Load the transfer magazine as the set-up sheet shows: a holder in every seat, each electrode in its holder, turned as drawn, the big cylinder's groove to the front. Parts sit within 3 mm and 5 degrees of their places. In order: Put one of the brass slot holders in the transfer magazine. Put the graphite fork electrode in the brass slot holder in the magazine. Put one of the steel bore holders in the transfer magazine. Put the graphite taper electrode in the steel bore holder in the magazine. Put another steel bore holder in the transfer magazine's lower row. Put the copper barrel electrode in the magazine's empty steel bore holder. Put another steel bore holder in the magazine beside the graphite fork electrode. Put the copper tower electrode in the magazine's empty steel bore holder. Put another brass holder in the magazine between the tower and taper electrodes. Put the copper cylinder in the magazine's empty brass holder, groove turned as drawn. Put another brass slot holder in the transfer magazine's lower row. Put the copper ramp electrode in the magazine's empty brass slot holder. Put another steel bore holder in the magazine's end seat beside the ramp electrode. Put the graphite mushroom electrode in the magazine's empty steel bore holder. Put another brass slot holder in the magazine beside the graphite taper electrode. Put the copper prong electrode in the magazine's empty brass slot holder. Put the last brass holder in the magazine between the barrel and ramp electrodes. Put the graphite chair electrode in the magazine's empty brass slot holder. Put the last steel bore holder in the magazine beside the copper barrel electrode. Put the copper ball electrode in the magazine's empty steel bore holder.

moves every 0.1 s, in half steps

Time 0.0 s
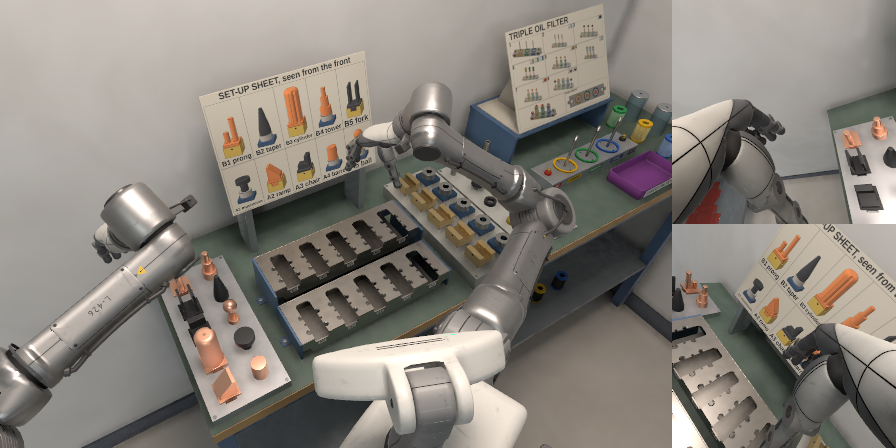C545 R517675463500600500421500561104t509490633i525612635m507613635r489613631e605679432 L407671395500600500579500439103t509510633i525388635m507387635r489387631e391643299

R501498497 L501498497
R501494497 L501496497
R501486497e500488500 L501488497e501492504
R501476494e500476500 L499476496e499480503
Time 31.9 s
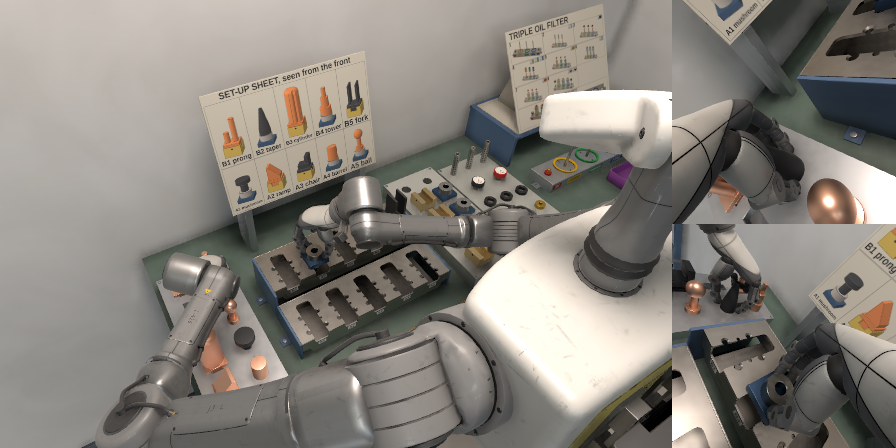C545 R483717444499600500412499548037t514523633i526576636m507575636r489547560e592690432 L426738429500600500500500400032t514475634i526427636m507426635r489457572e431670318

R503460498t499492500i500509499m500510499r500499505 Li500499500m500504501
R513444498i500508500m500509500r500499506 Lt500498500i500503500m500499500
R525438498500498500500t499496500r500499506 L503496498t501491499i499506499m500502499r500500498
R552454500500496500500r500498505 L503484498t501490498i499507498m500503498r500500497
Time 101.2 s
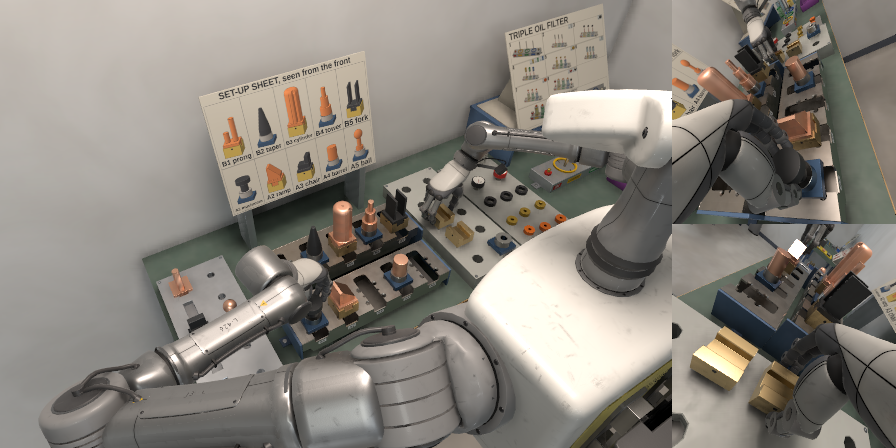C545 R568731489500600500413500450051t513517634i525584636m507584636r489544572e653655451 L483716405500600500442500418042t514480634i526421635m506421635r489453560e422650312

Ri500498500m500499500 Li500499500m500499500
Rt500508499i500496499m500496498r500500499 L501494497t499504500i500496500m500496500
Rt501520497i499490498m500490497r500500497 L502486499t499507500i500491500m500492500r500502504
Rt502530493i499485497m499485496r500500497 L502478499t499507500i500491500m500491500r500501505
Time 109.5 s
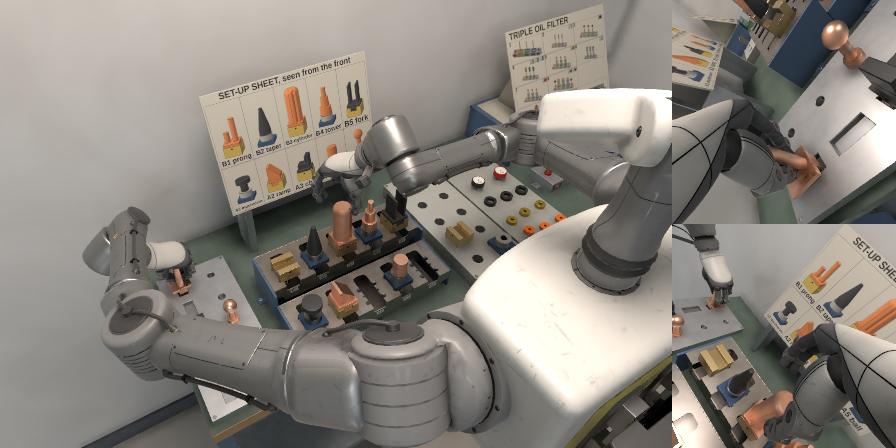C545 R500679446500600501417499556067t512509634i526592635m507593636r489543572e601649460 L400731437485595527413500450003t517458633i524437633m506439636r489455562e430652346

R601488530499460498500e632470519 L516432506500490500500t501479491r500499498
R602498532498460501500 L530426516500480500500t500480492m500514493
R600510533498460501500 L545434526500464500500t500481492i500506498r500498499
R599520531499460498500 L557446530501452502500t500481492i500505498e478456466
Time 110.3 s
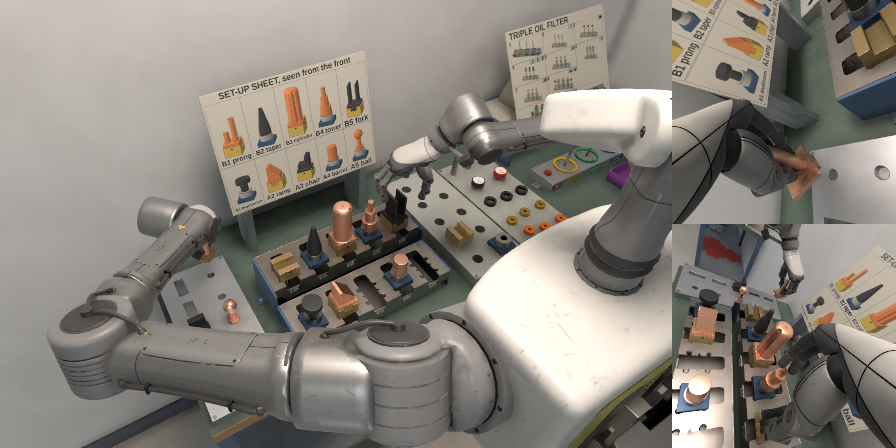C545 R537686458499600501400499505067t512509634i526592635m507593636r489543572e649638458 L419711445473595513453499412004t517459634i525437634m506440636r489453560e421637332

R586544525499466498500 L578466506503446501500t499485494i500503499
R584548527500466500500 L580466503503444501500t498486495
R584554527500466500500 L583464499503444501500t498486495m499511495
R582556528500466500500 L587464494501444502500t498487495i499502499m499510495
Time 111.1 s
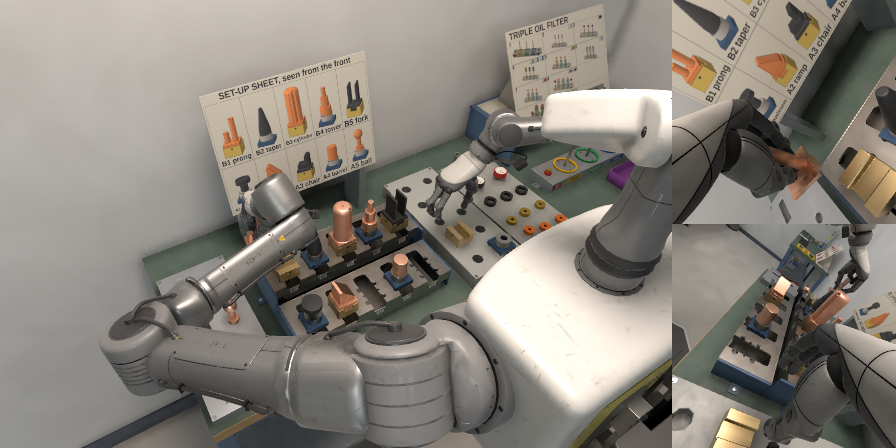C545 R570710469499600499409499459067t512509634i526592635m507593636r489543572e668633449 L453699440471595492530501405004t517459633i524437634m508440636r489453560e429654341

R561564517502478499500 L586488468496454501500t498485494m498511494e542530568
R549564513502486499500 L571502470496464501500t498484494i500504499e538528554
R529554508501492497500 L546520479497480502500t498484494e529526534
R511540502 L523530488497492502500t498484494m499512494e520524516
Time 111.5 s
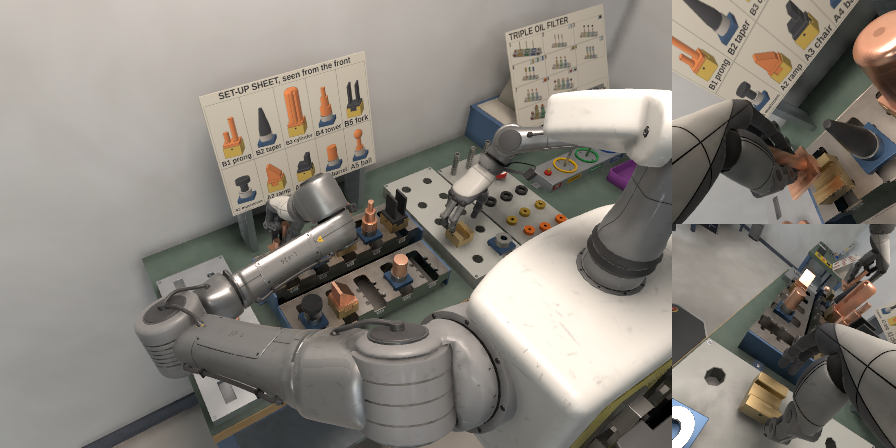C545 R578722472499600499413499451067t512509634i526592635m507593636r489543572e670638448 L466700436473595486549501413004t517459633i525437634m506440636r489453560e436660351

R501522497 L506524491t498484494e510514505
R499506496 Lt497484494e505504504
L501496497499500498500t497484494m500511494
L502496496t497484494
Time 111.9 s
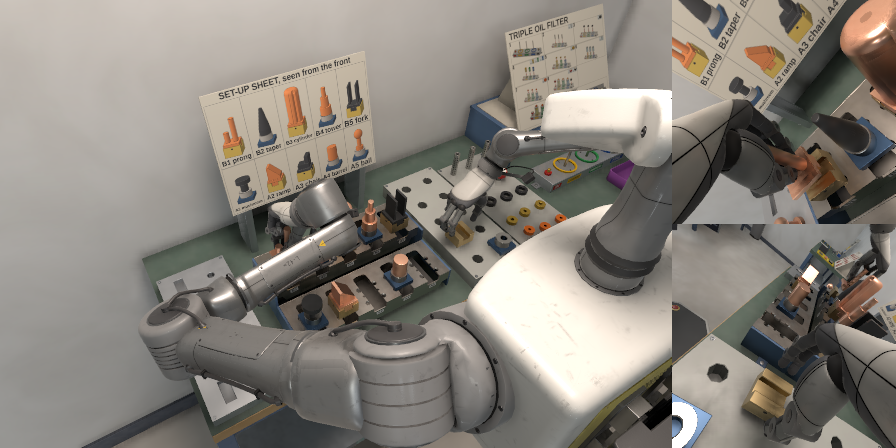C545 R578724472500600500413500451067t512509634i526592635m507593636r489543572e669639448 L467703435473595484550500413004t517459633i525437634m507440635r489453560e437662351

Lt497484494
Lt497485494
Lt497485494
R498498497 L498496497t496485494
R496496493 L495498496t496485495
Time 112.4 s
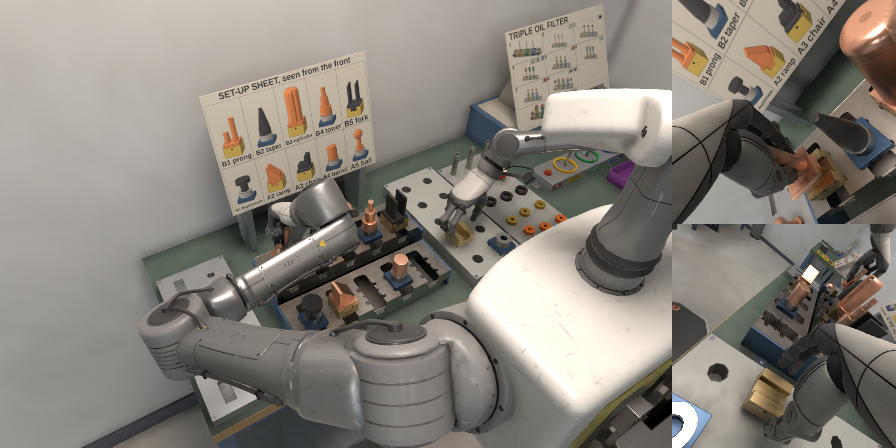C545 R578724472500600500413500451067t512509634i526592635m507593636r489543572e669639448 L466703435473595484550499413004t517459633i525437634m507440635r489453560e437662351

R496496493 Lt496485495
Lt496485495
Lt496485495m499510495
Lt496485495
R499500498t500501500i499497501m500498500 Lt496486495i500503499
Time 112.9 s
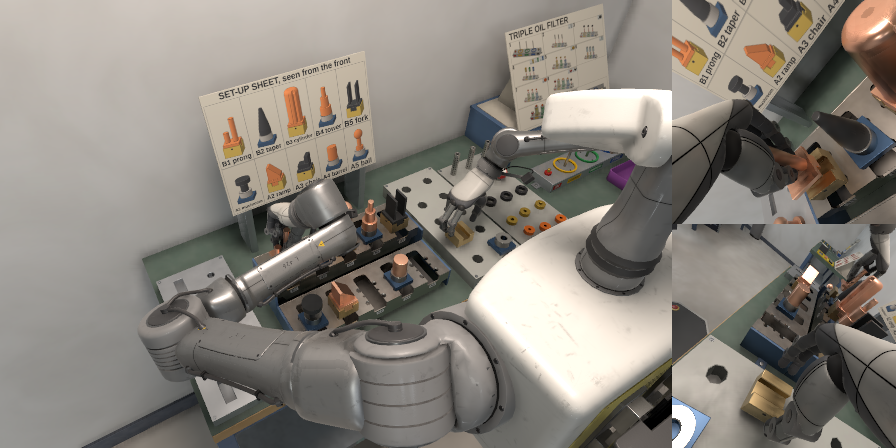C545 R578724472500600500413500451067t512509634i526592635m507593636r489543572e669640448 L466704435473595484550499413004t517459634i525437634m507440635r489453560e437662351

R499512498t500503500 L499496496503506498500t495487495
R499526496t500508500i499495500m499496499r500501498 L501500494507512496500t495487495i500502499m500509495
R499532496t500502500i500499500m500499500r500501500 L498508494507514493500t495488496
R499530496 L500514493509514492500t495488496
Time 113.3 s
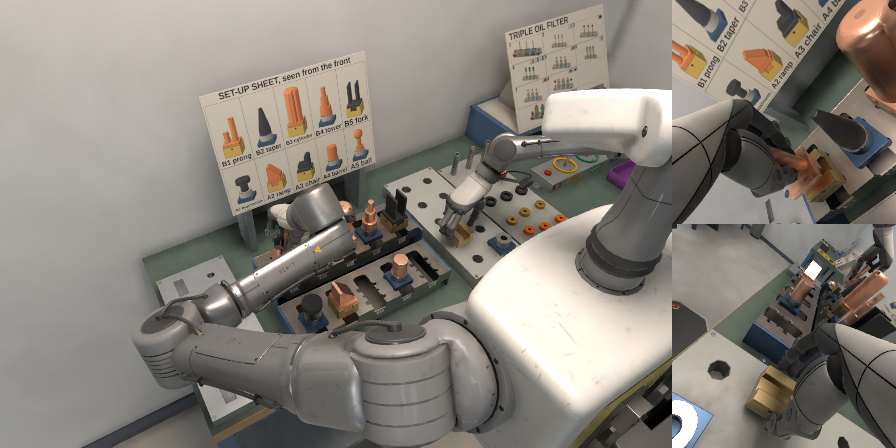C545 R578729472500600500413500451058t513515634i525588635m507589635r489544571e668642448 L466705435475596489544501410004t517460634i525437634m508440635r489453560e435663347

R501518497r500500501 L499518496506510494500t495487495
R501506497 L501518497503506498500t495487495m498509496
L501516497t495487495
L501512497t495486495i499503499
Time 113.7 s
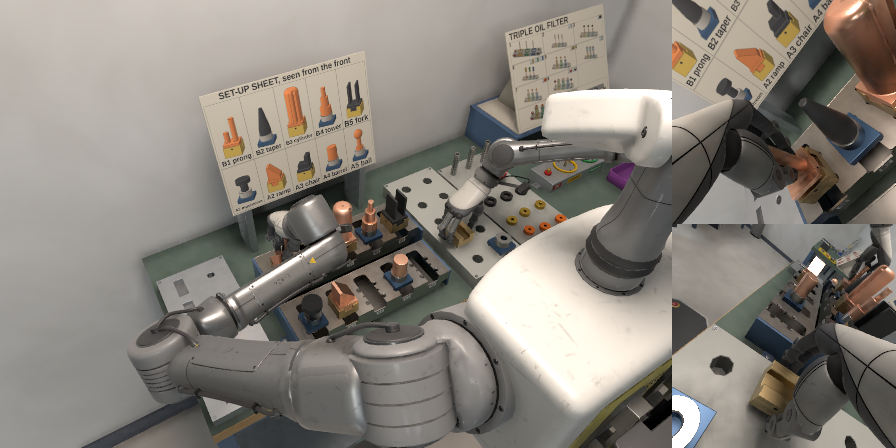C545 R578732472500600500413500451061t512513634i525589636m507590636r489544572e667644447 L466709435477597493539502408004t517460634i525437634m507440635r489453560e435665343

L501504497t495486494m499510495
Lt495486494i499504498
Lt495485495m500511495
Lt495483494i500506498m500512494
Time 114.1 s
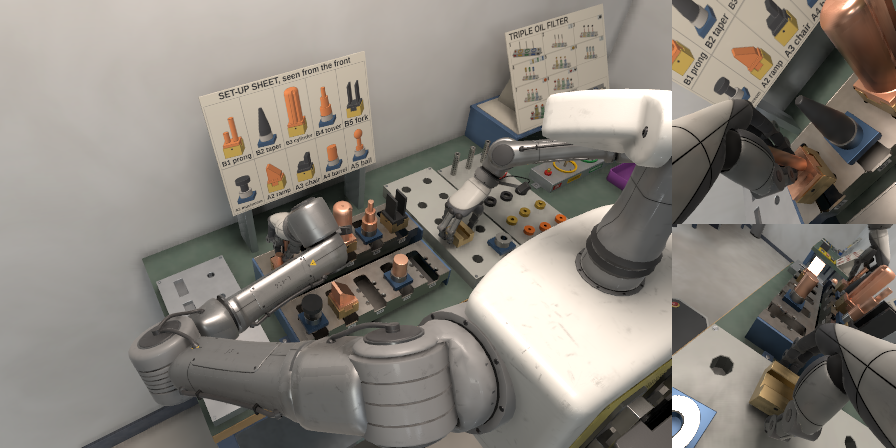C545 R578732472500600500413500451061t512512634i525589636m507590636r489544572e667644448 L466710435477597493539503408004t517460633i524437633m507441635r489453560e435665343

Rt500502500i500499500m500498500 L499500496t496485495i500505499m499510496
Rt501505500i500496500m500495500 Lt498494498i500502499m499504498
R498496497m500495500 L499498496t500501500i499499500m499500500
Rt501504500i500495500m500494500 Lm500499500
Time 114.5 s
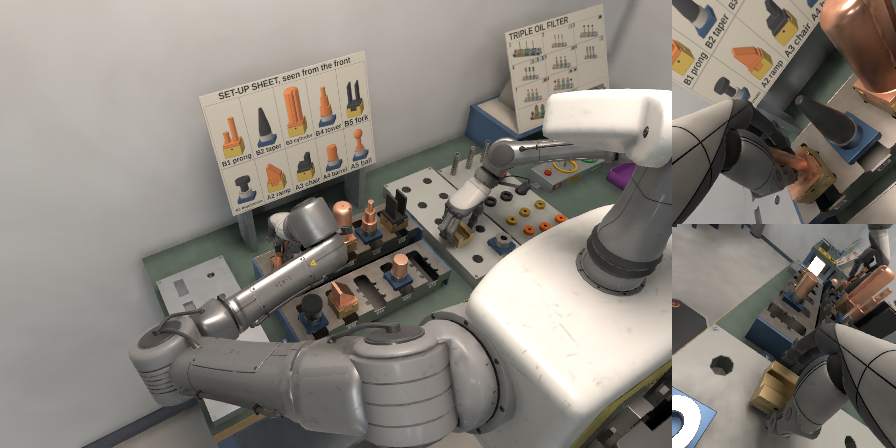C545 R578731472500600500413500451053t513516634i525586636m507586636r489544572e667644448 L466710435477597493539503408006t517460634i525437633m507440636r489453560e435665343

R499496498t501504500i500495500m500494500 Lt500501500i500499500
Rt500499500i500494500m500494500 Lt500501500i500499500m500499500
Rt500503500i500498500m500497499 Lt500503500i500497500m499498500
Rt501516498i499493499m499492498r500500498 L498488497t499508500i500492501m499492499r500501503
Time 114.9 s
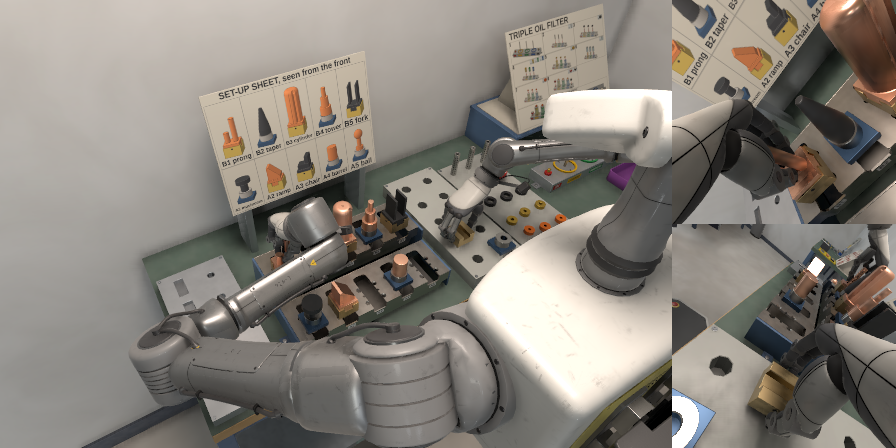C545 R578731472500600500413500451050t513516634i525582636m507582636r489544572e667644448 L466710435477597493539503408009t516462634i524435634m507438636r489453560e435665343

Rt502529494i499488498m499488496r500500497 L499472498t498513500i501487501m500486499r500501505e494482509
Rt503533492i499485497m499485495r500500497 L499452498t498514500i501485502m501486500r500501506e492472513
R499494496t503533491i499483496m499483494r500500497 L501438497t498512500i501486501m501488500r500501506e490468514
R499480496t503533491r500500497 L499432496t498510500i501488500m500489500r500502505e491468515
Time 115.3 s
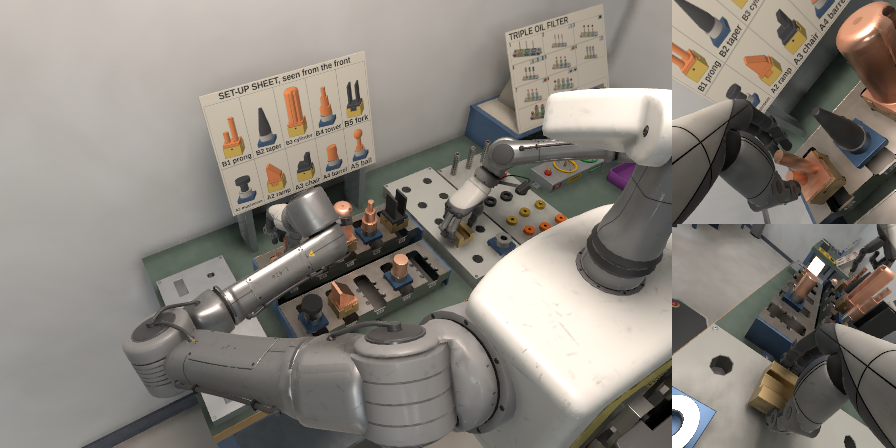C545 R578731472500600500413500451046t513519634i526581636m507581636r489544568e667644448 L466702435477597493539503408042t514478634i525417636m507422635r489455567e433661344

R498460497t503533491r500500497 L501432497r500502504e489464517
R496430498t503533491m500483495r500500497 L489444498500504500500i500497500e489470505
R495408496t503533491r500501497 L476460496499510498500i500501500e482472488
R474402493500510500500t503533491r500501497 L458482494499520496500i500502500e474474460
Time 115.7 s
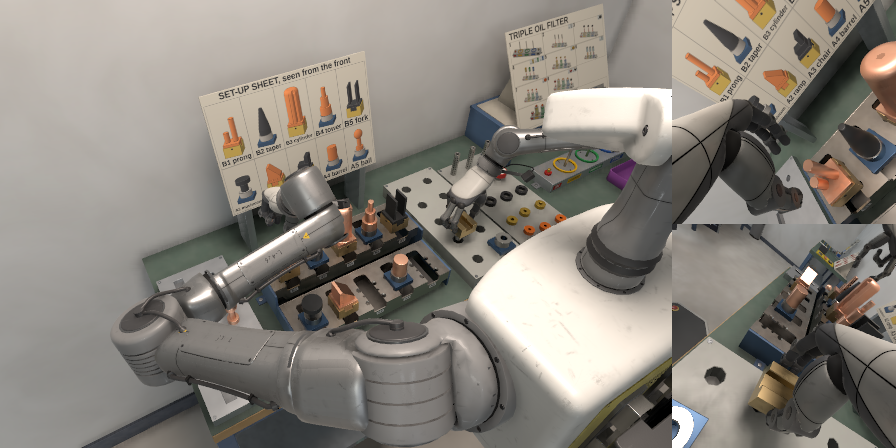C545 R578720472500600500413500451046t513519634i526581636m507581635r489544564e669637448 L464691435477597494536502407055t513484634i526411635m507414635r489457571e430654344

R450406489500522500500t503533491r500501497 L443500494501532494500i500503500e467470438
R430412484500536500500t503533491r500501498 L435514492503540493500
R422418479500544500500t503533491 L433522489502544492500i500502500
R418422472500550500500t503533491r500501499 L437524484501546490500
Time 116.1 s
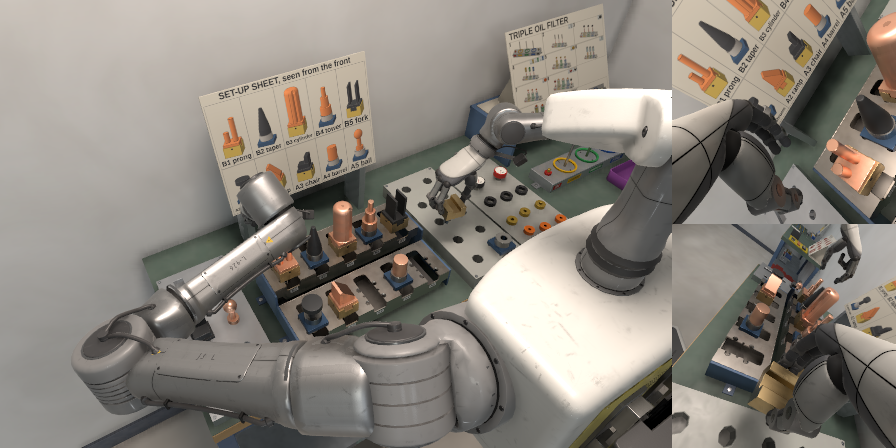C545 R565703469501600500404501471046t513519634i526581636m508581636r489546561e668630450 L453693434480598499511501401054t513484634i526414635m507414635r489456571e424648331

R417428468501552502500t503533491 L436526479501546490500
R419442460501554502500t503533491 L441528476502544492500
R417456454501556502500t503533491 L444530472499544491500
R420476447501558502500t503533491 L446530468499544491500
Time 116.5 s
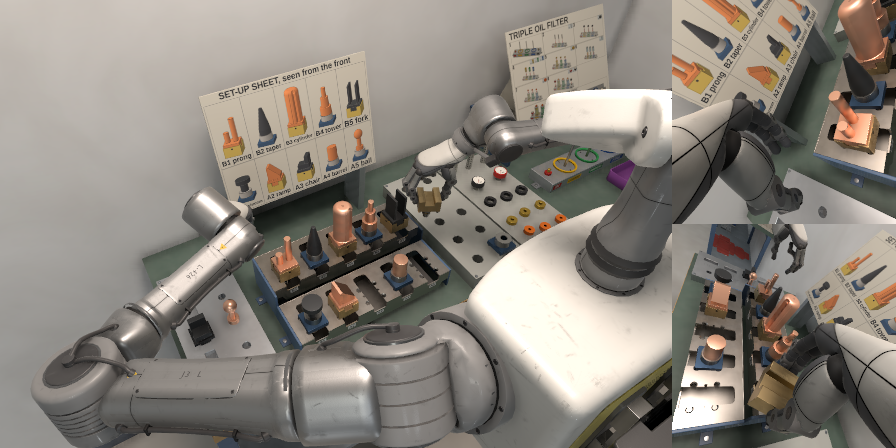C545 R549691462501600500400501509046t513519634i526581636m508581636r489546560e661634453 L441699430486599503479500402053t513484634i526414635m507414635r489456571e420641319

R422490443501558502500t503533491 L447528466499544491500
R426506438501558502500t503533491 L449528462497544492500
R429514431501558502500t503533491 L451526458496544493500
R434522424501556502500t503533491 L457528452496544493500
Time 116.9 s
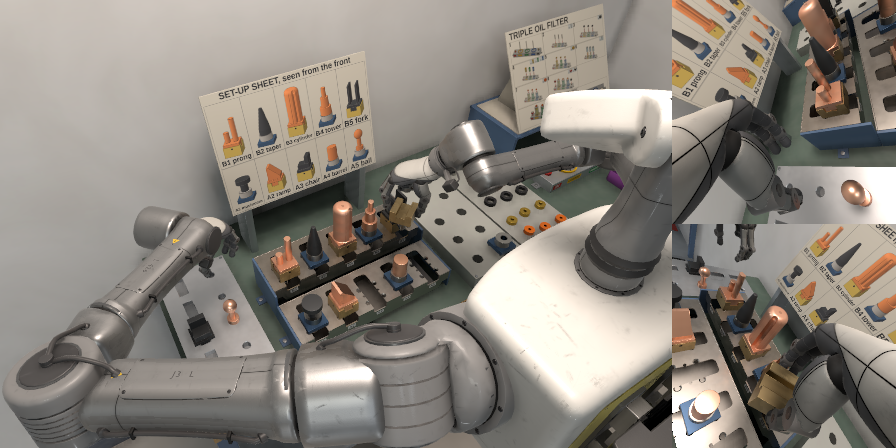C545 R533692450500600499412500548046t513519634i526581636m508581636r489546560e643652456 L431705423492600505450500413053t513484634i526414635m507414635r489456571e418633315

R437528417502556499500t503533491 L460528450496544493500
R442534411502556499500t503533491 L464530445494544494500
R447540411502554499500t503533491 L467532442492544495500
R458556420502544499500t503533491e387578451 L471538440492544495500
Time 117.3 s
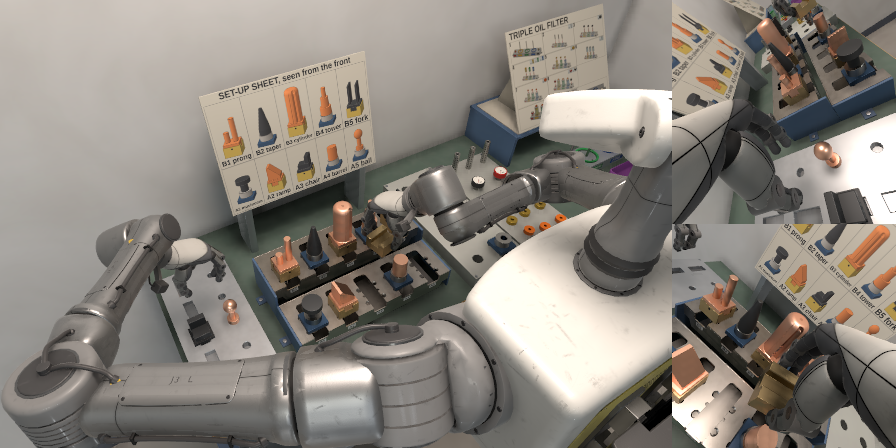C545 R521699434500600500438500578046t513519634i526581636m508581636r489546560e615671451 L423711413497600503426500433053t513484634i526414635m507414635r489456571e419635314

R469570434502530499500t503533491e425564451 L476542441492540495500
R484584458501516497500t503533491e472552461 L485548450493528497500
R497588478t503533491e499538469 L493548467497516499500
R505576492500502500500t503533491e516526480 L498544482
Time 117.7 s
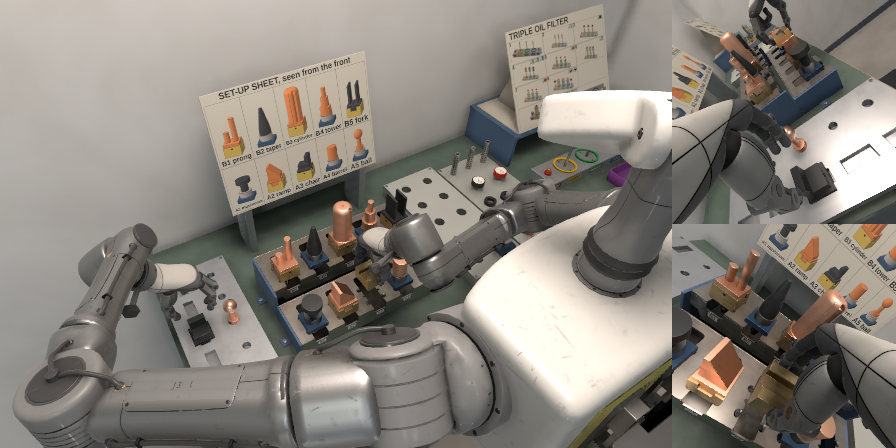C545 R516716424501600500450500587046t513519634i526581636m508581636r489546560e606682443 L418720403500600501414501449053t513484634i526414635m507414635r489456571e420640315

R505554497t503533491e514516489 L500534493498502501500
R503528501t503533491 L501520497
R502508499t503533491 L503508498
Rt503533491
